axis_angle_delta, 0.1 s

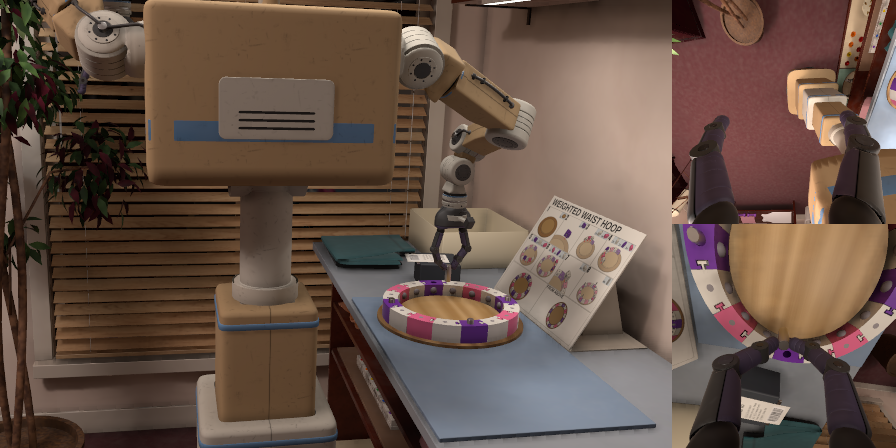R 300 -491 881, 1 1 -100, -12 99 1, 9, tips 0 -13 145, 0 13 146. L 298 279 1288, 0 0 -100, 0 -100 0, 126, tips 0 75 146, 0 -74 147. Base. Camera -1326 162 1390, 95 -21 -23, -21 -98 4

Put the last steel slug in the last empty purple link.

right position: 4.2 1.3 -0.6; rotation: -0.97 0.17 0.19 0.4; gripper: 0.0; thumb: 0.0 1.1 -0.5; index: 0.0 -1.7 -0.7
left position: 0.0 0.0 0.0; rotation: -0.98 -0.16 0.09 0.1
base: 0.0 0.0 0.0
